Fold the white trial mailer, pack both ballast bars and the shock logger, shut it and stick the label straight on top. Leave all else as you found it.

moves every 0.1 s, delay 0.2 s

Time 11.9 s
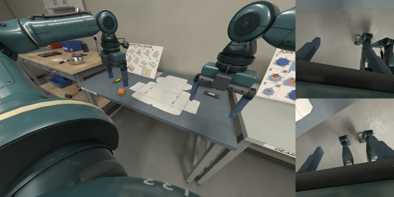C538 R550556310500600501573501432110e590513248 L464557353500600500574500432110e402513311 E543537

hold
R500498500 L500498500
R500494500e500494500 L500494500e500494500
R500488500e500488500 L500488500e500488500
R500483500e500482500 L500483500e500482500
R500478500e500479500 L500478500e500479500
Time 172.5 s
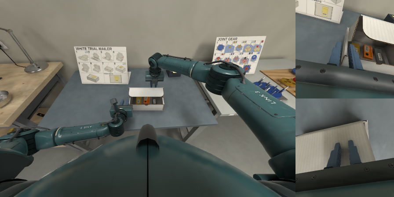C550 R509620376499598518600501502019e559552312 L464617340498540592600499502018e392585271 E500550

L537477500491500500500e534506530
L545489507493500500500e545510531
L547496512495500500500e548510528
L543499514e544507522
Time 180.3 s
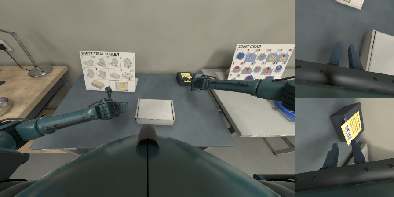C550 R580622392510561578505421561031e606550294 L460621335499575566600500502018e389579274 E500550

hold
R500505505508499499500
R501510510516499498500
R502514511519499498500
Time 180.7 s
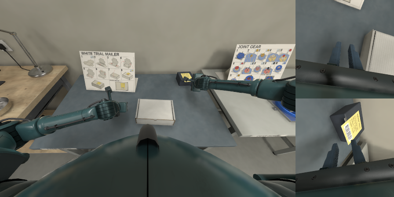C550 R580622393510558581504419558031e607552293 L460621335499575566600500502018e389579274 E500550

R501512512520499498500
R501511511520499498500
R501511510520499498493
R501510512517499499500
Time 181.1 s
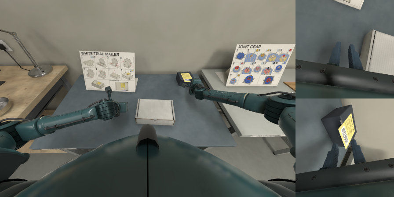C550 R581627398511534594501406534031e603568290 L460621335499575566600500502018e389579274 E500550

R501510516514499499493
R502508523508499499500
R501507525
R501503518
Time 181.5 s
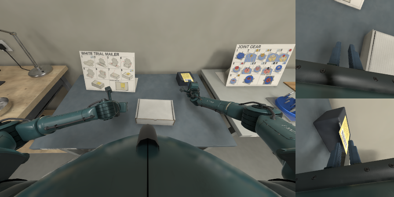C550 R582632405510514598499401515018e591579292 L460621335499575566600500502018e389579274 E500550

hold
R501500501
R501499500500500500493
hold
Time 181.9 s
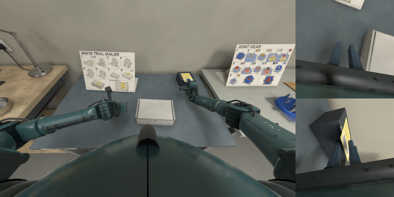C550 R582632409509514599499401514018e583580295 L460621335499575566600500502018e389579274 E500550

R500500500500500500495
R500500500500500500496
R500500500500500500497
hold
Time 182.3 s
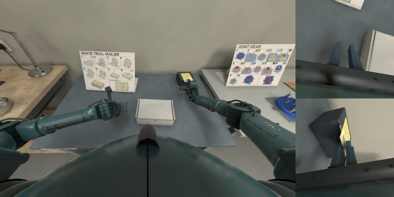C550 R582632409509514599499401514005e584580295 L460621335499575566600500502018e389579274 E500550

hold
hold
hold
hold
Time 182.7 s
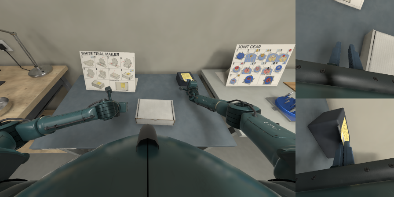C550 R582631410509513599499401513001e584580295 L460621335499575566600500502018e389579274 E500550

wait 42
R500492502
R500480505
R501470507e519482502
R501470507
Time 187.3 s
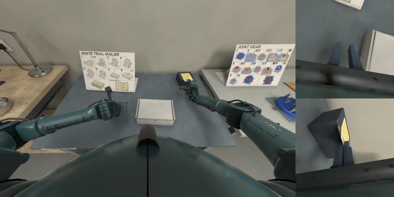C550 R582631409509514599499401514000e585579295 L460621335499575566600500502018e389579274 E500550

R501471506
R501470506
R501462504
R500455502
